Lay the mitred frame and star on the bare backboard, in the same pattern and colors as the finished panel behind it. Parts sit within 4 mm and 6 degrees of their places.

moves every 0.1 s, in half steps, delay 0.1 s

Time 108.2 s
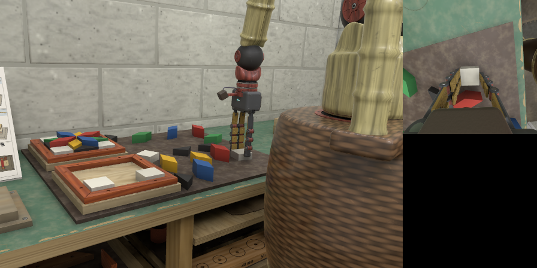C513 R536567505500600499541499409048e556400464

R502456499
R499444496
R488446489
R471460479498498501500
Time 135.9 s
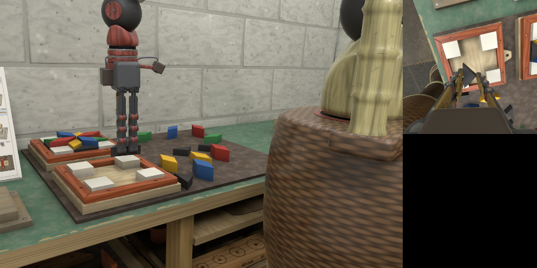C513 R460548436501600502452499588034e523392416

R512520465500486500500
R507524485500494500500
R504524495
R504516499
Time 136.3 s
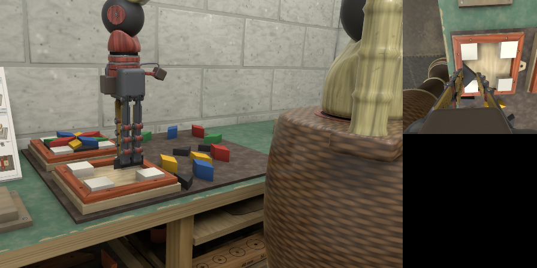C513 R462551427502600502441500581034e522393413

R504508499
hold
hold
hold
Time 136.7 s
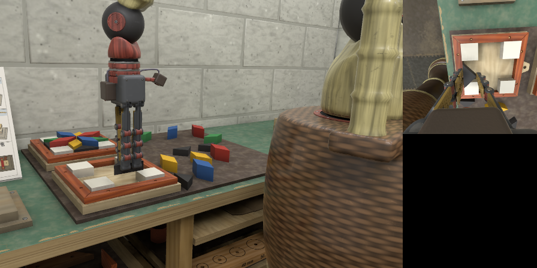C513 R463554427502600501441500581034e521394413

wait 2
R503502498
R505504497
R507506495
hold
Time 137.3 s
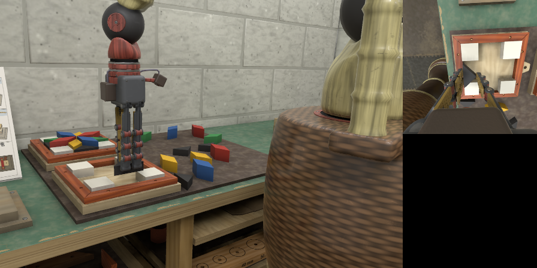C513 R463554427502600501441500581034e521394413

hold
R504500499
hold
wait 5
R503502500498500501500
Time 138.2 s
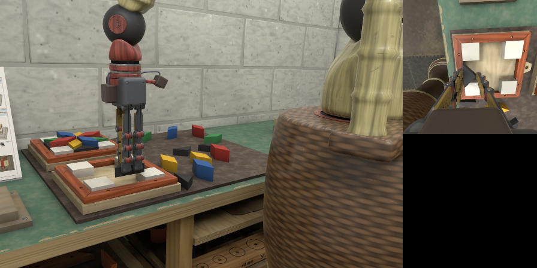C513 R463555427502600501441500581034e520395413

R504506499
R504508499
R503510498
R502510499
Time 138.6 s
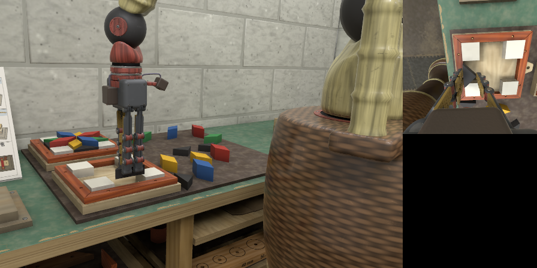C513 R463556427501600500441500581034e520395413

R502510499
R502510499
R504512499
R504512499
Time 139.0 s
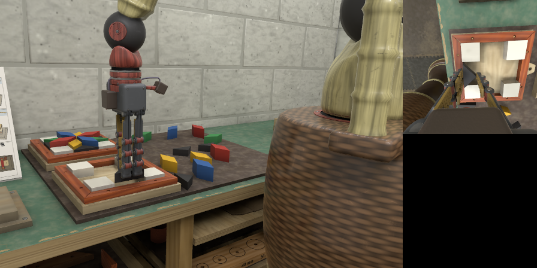C513 R463558427501600500441500581034e518397413

R503510498
R503510498
R504510495
R504510495
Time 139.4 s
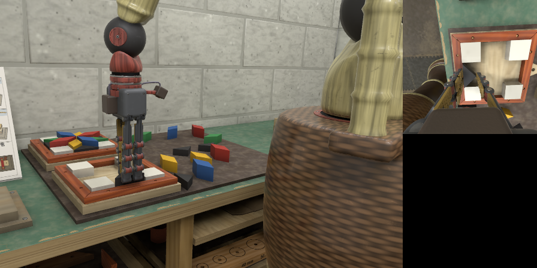C513 R463561427501600500441501581034e517398414

R502508496
Re465522520
hold
hold
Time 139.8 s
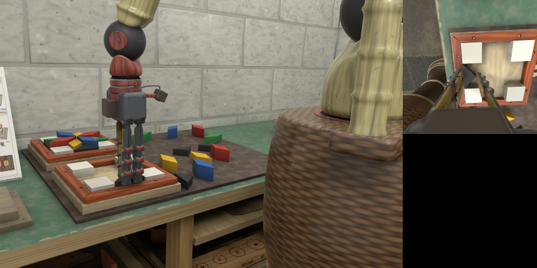C513 R463562426501600500441500580034e516399414

R504500499501500502510
R504500499501500502508
hold
hold
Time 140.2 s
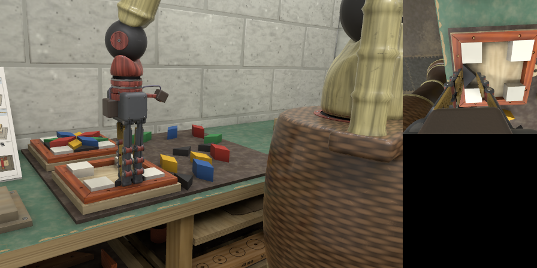C513 R463562426500600501441500580034e516399413

hold
hold
hold
hold
R502490499
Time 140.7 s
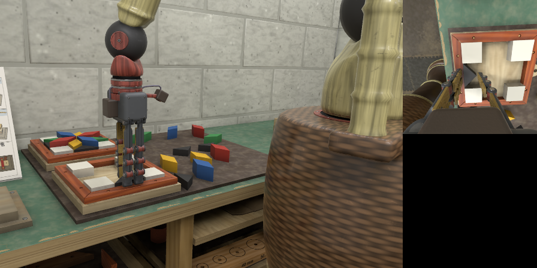C513 R463562426500600501441500581042e516399413

R504478499500498500494
R506466501500496500500
R511464502500490500500
R520474511500476500500
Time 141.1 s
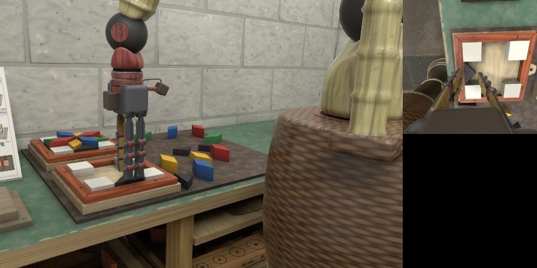C513 R464558427500600501439500579042e518396413

R533486519500460500500
R547496526502442499500
R554500528502432499500
R558500530500426500500
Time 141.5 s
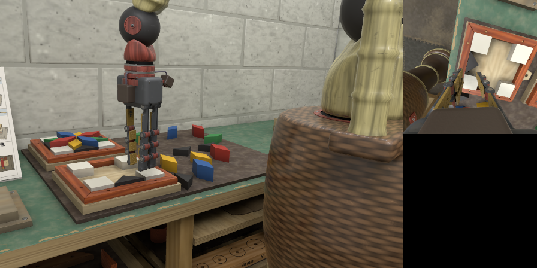C513 R471555431500600501417500556036e524393415

R559500532500424500500
R559500532502424499500
R559500532502424499500
R559500532502426499500
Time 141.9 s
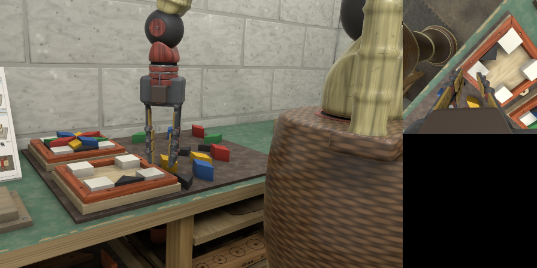C513 R482555437500600500400500505036e529390419

R556500531500428500500
R550504526500436500500
R542510522502446499500
R528518512502464499500
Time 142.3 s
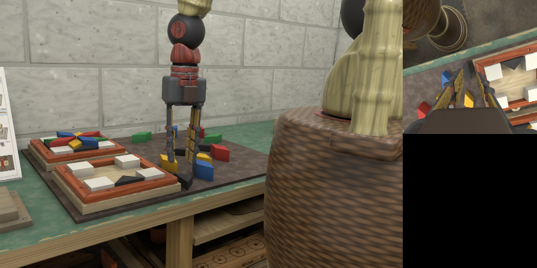C513 R493555444500600500409499458036e534389423

R515524507502482499500
R506522501
R504516499500498500500
hold
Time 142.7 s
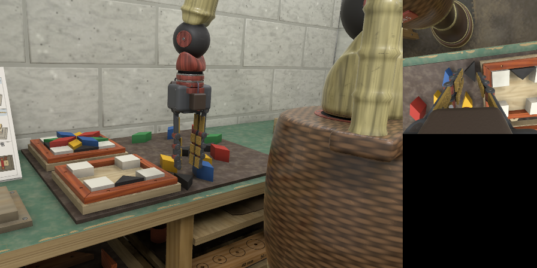C513 R495560445500600500415500447036e533391425

R504502499
hold
hold
hold
hold
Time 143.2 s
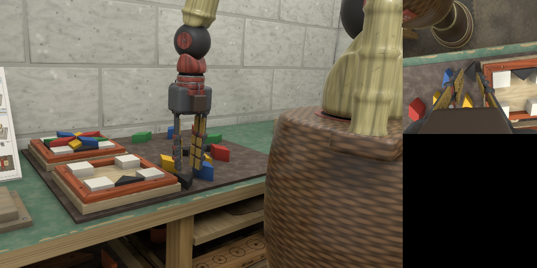C513 R495560445500600500415500447036e532392426

hold
R502506499
R503514500
R504522499
R504526499
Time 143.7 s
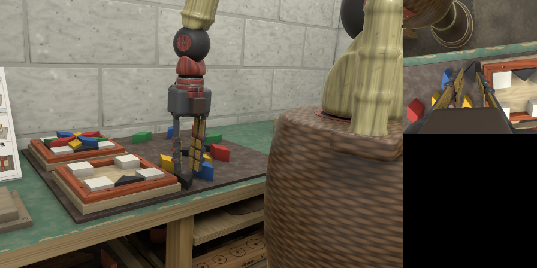C513 R495562445500600500415500447036e531393426

R504524499
R503520500
R503512498
R503508498
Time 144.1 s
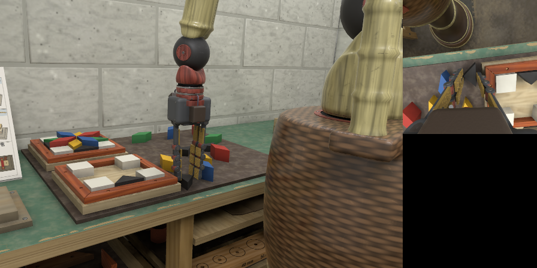C513 R495567445500600500415500447036e528396428

hold
hold
R503500500501500502485
hold
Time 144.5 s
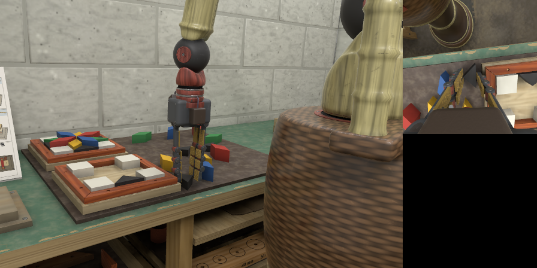C513 R495567445500600500415500447036e527397428

hold
hold
hold
hold
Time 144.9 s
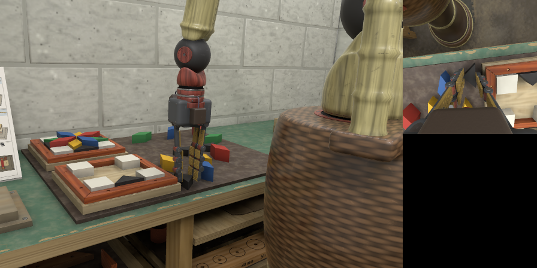C513 R495568445499600500415500447030e527397428

hold
hold
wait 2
R503488498
R503472498
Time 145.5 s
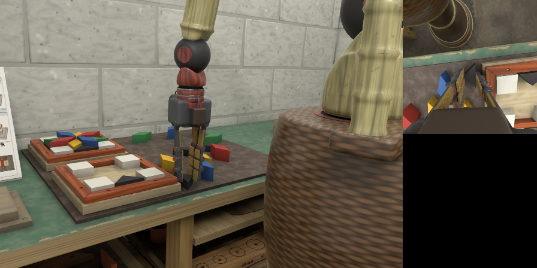C513 R495567445499600500415500447029e527397428

R502452499
R500442497
R487444495
R466456490
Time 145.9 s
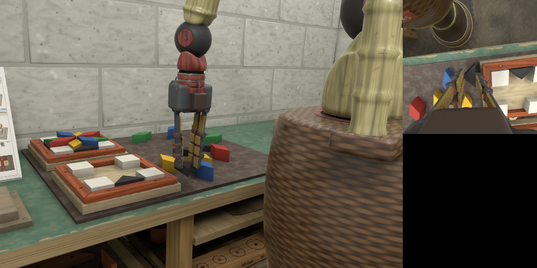C513 R495557445499600500415499447029e534391425

R437476483499496498500
R412492476
R396500470500496500500
R391500466500496500500
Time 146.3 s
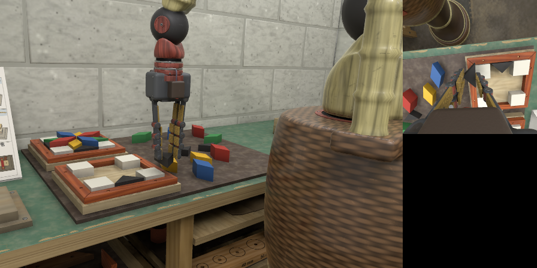C513 R480553441500600500416501446029e531389421

R391498466500494503500
R391498466500494503500
R392498468500496503500
R398498469500496503500
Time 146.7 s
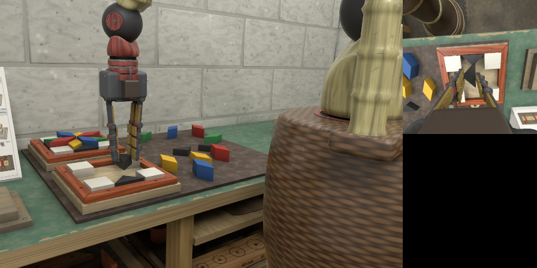C513 R457553435501600501418501442029e520394417

R417500475
R439502482500498503500
R466504490
R488506496
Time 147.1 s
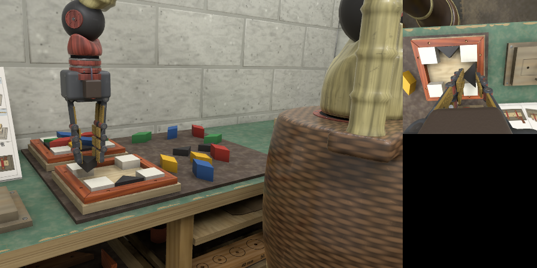C513 R440553430500600501419500441029e511400414

R502508499
R504508499500500500500
hold
hold
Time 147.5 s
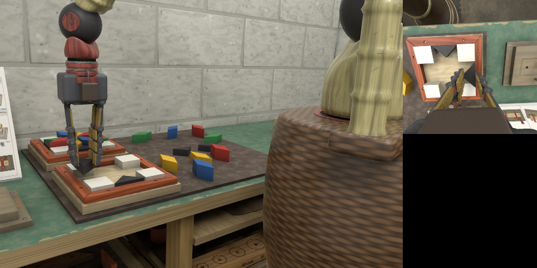C513 R439555430500600500419500441029e509402414

hold
hold
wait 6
R503502500
R503506500500498500500
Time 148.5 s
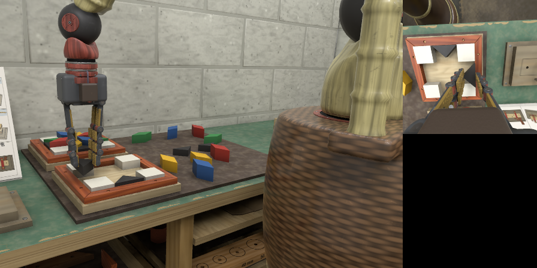C513 R439555430500600500419500441029e509402414

R503510500
R504510499
R504508499
R503508498
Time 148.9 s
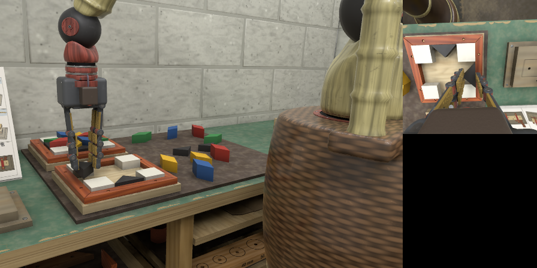C513 R439557430500600500420500440029e508403415

R502510499
R502510499
R503510500
R502510499
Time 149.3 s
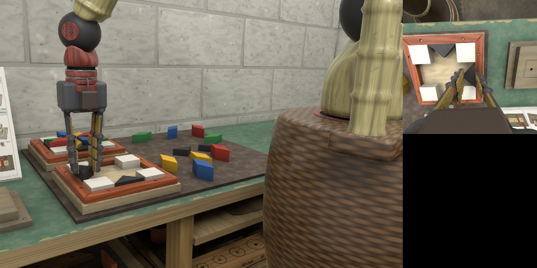C513 R439559430500600500420500440029e507404415

R502510499
R500510497
R502510499
R502506499
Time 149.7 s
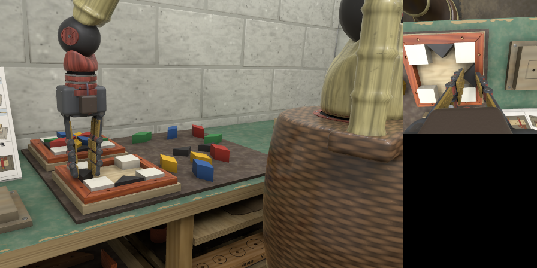C513 R439562430500600500420500440029e505406415

R500502500
hold
R502500499
hold
R502500499500500500510
R502500499500500500508
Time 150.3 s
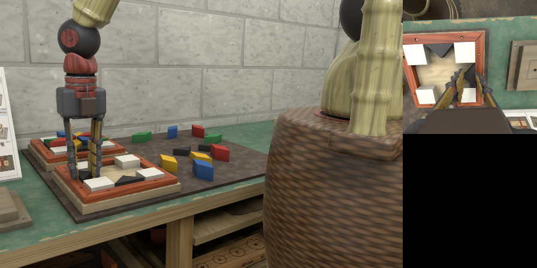C513 R439562430500600500420500440029e505407415

hold
hold
hold
hold
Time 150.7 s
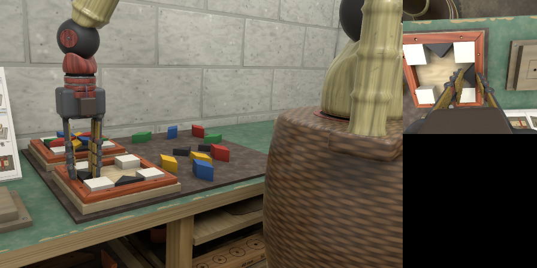C513 R438562430500600500420500440037e505407415

hold
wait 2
R504488499
R504478499500500500505
R506466505500504500500
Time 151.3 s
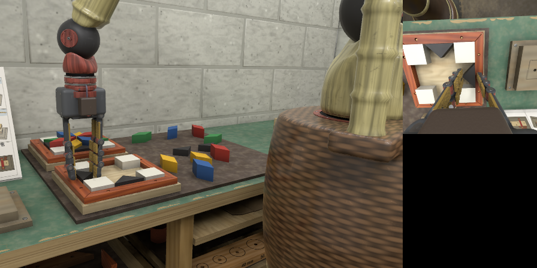C513 R438562430500600500420500440038e505406415

R514464512500510500500
R528472537500522500500
R548486562500536500500
R565496589500552500500
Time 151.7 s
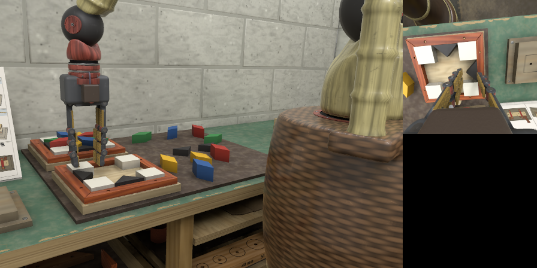C513 R441555433500600500416500447040e509402416

R575500604500562500500
R581500612500566500500
R582500614502566499500
R582500614502568499500
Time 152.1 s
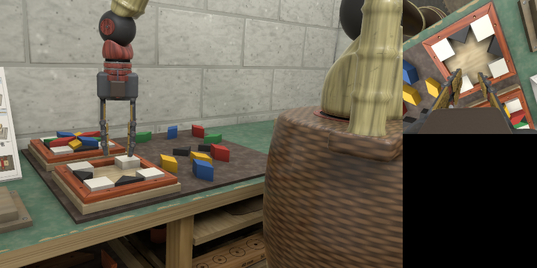C513 R455555453500600499401500485043e517399427

R582500614502568499500
R582498614502568499500
R583500615502568499500
R583500615502568499500
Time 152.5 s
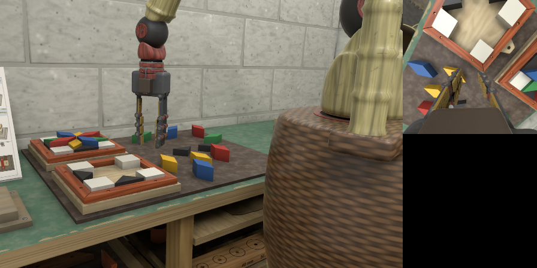C513 R471555477500600499405500532043e525397440

R581500612502566499500
R570504597503558498500
R558510579503546498500
R536518551502530499500
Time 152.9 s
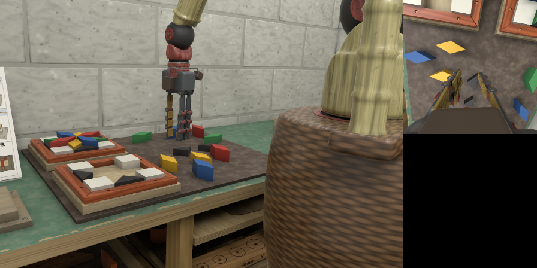C513 R487555499500600499430500571043e534398452

R520524525502516499500
R507522507
R503516500
hold
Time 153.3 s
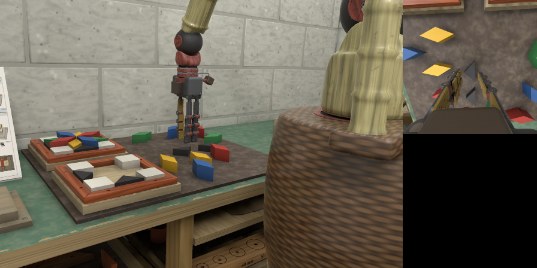C513 R492559506501600500441501581043e535402457

hold
hold
hold
hold
hold
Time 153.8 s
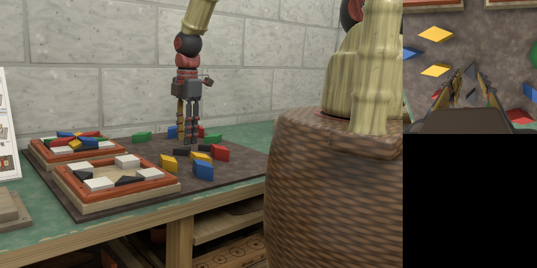C513 R492560506501600500441500580043e534402457

hold
R502508499
R502514499
R502522499
R503524500
R504524499
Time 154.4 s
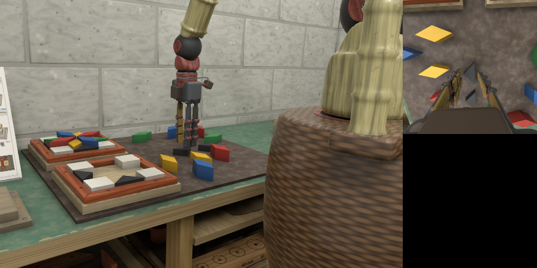C513 R491563506501600500441500580043e533404458

R504520499
R502512499
R502506499
R502502499
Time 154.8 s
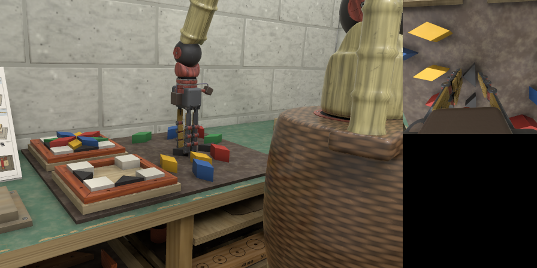C513 R492567506501600500441500580043e532407460

hold
R503500498500500500478
hold
hold
R503500500
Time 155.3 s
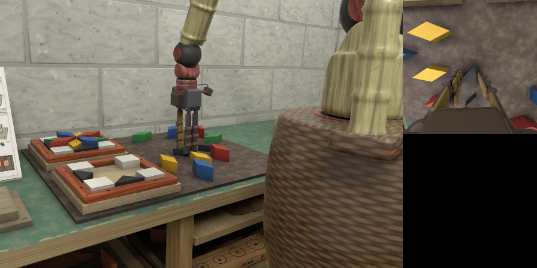C513 R492568506501600500441500580043e531407460

hold
hold
hold
hold
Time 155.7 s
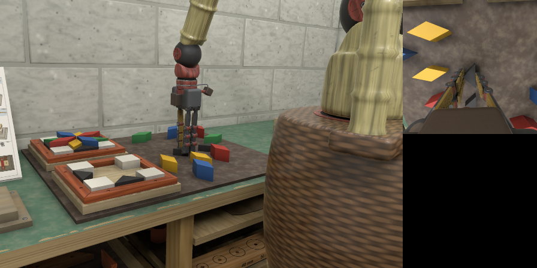C513 R492568506501600500441500580030e531407460

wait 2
R502486499
R502472499
R502452499
R501442494500504500500
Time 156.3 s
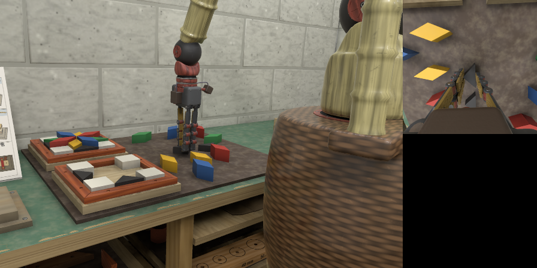C513 R491565506501600500441500580029e532405459

R497444485500512500500
R491456470500524500500
R478474447498542501500
R469490424498558501500
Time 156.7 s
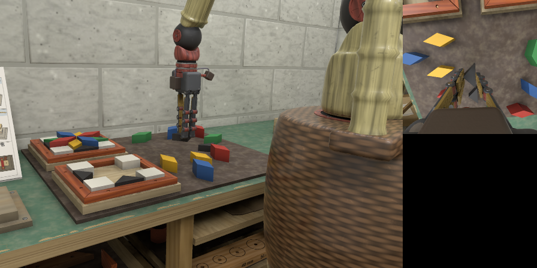C513 R490554503501600501448500585029e536398453

R462498412497568500500
R461500405499574498500
R461500405498576501500
R463502402498576501500
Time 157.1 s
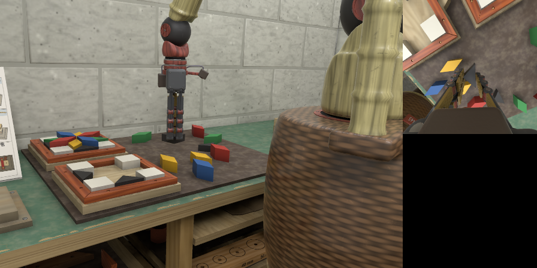C513 R483553487501600500491500600029e532395444

R462500404498576501500
R461498405498576501500
R462500407498576501500
R462500412498572501500
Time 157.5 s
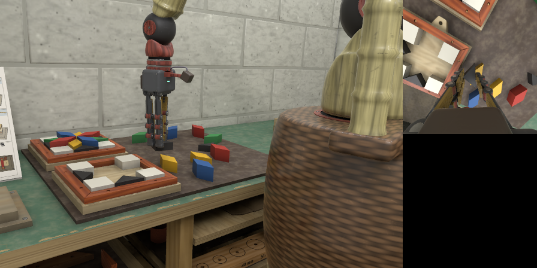C513 R474553467502600500543499590029e527394434

R470500426498560501500
R479502446498546501500
R489504471498528501500
R496508488
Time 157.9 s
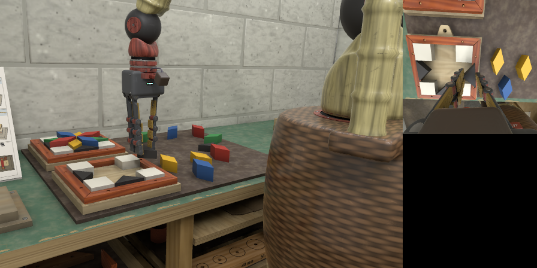C513 R468553452502600500577499564029e524394426

R500508497
R503508498
hold
hold
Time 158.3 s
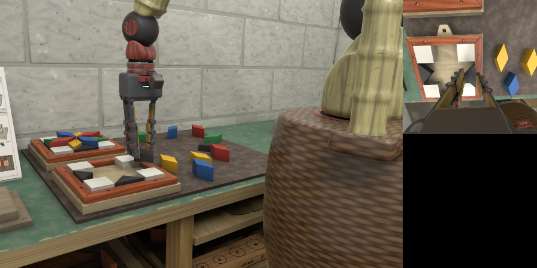C513 R467555450501600499580499560029e522395426

hold
hold
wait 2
R503502500
R503504500
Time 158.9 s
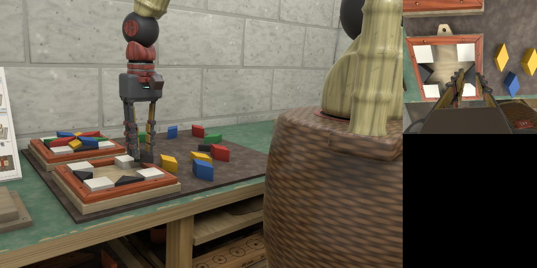C513 R467555450501600499580500560029e522395426

R503506500
R503508498
R503510498
R503510498
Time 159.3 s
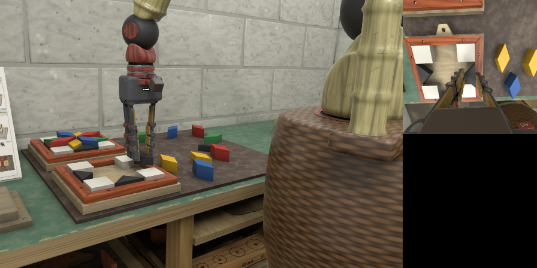C513 R467557450501600499580499560029e521396426

R503510500
R504510499
R504510499
R504510499501502502500
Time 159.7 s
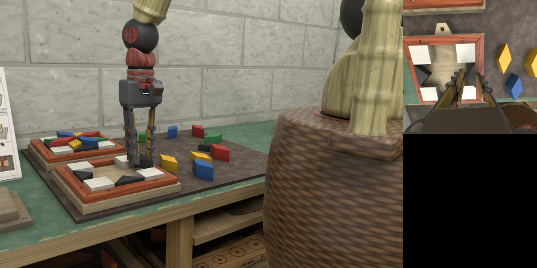C513 R467559450501600499580499560029e520397427

R504510499
R504510499
R504510499
R506510498
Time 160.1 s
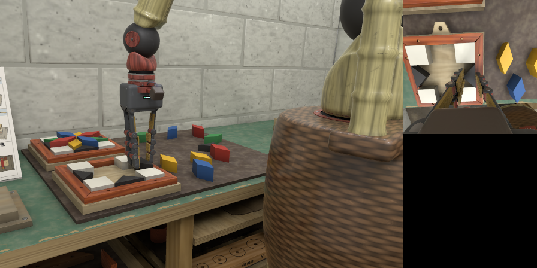C513 R467561450501600499581500559029e519399427

hold
R504502499
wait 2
R504500499500500500510
R504500499500500500508
hold
